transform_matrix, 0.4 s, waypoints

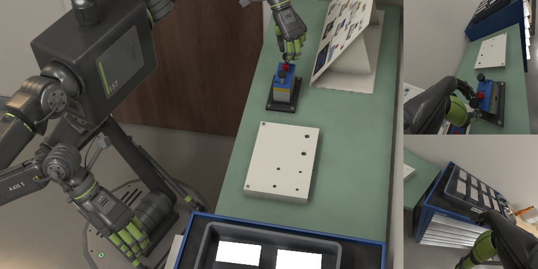R 400 -374 204, 0 0 -100, 100 0 0, 96, tips 15 -12 123, 21 106 124, 4 106 125, -13 107 122, -28 104 102. L 383 390 136, 0 0 -100, -87 48 0, 30, tips 15 -24 124, 24 -69 125, 7 -69 125, -10 -40 66, -22 -39 60. Base. Camera 1031 -796 1302, -44 51 -74, 82 57 -10
right matrix: 0.000 1.000 -0.001 0.400 1.000 0.000 0.001 -0.374 0.001 -0.001 -1.000 0.204; gripper: 0.096; thumb: 0.015 -0.012 0.123; index: 0.021 0.106 0.124; middle: 0.004 0.106 0.125; ring: -0.013 0.107 0.122; little: -0.028 0.104 0.102
left matrix: -0.485 -0.875 0.003 0.383 -0.875 0.485 0.004 0.390 -0.005 -0.001 -1.000 0.136; gripper: 0.030; thumb: 0.015 -0.024 0.124; index: 0.024 -0.069 0.125; middle: 0.007 -0.069 0.125; ring: -0.010 -0.040 0.066; little: -0.022 -0.039 0.060
base: 0.000 0.000 0.000

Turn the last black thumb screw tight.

left matrix: 0.227 -0.974 -0.003 0.383 -0.974 -0.227 0.004 0.388 -0.005 0.002 -1.000 0.137; thumb: 0.014 -0.024 0.124
